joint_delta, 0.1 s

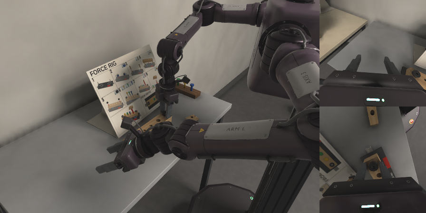R joints 86 2 -107 84 -73 -2 121, 427 51 86, 0 0 -100, -78 63 0, 39. L joints 88 105 -125 122 2 -28 -94, 468 447 159, 80 14 -58, 17 -99 0, 70. Torso joints 780. Base. Camera 165 864 684, 28 -78 -55, -93 -37 5

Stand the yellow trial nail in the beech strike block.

R521493474507523522304505 L500501500500500500500500 B500500500
